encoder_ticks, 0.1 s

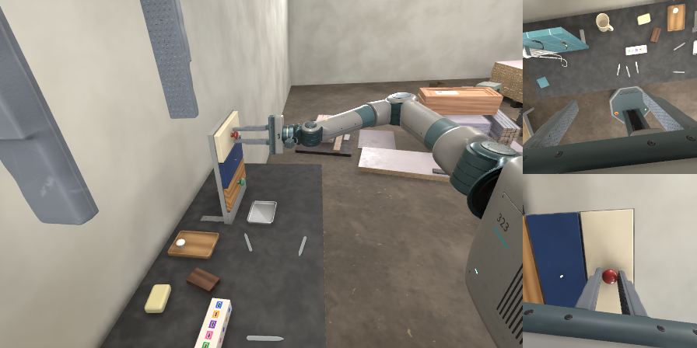R joints 98 85 -104 114 -11 -30 -157, 712 -533 310, 100 -1 0, 0 -20 98, 31. L joints 154 10 -141 47 -26 115 -158, 561 199 625, 0 0 -100, 0 -100 0, 128. Torso joints 609. Base. Camera 448 355 691, 18 -84 -51, -98 -16 -8
3166,3012,865,3340,1919,1711,258,31,3801,2166,444,2588,1749,3355,247,128,609,0,0,2048

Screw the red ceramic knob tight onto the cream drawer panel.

3166,3012,866,3339,1919,1712,258,25,3801,2166,444,2588,1749,3355,247,128,609,0,0,2048
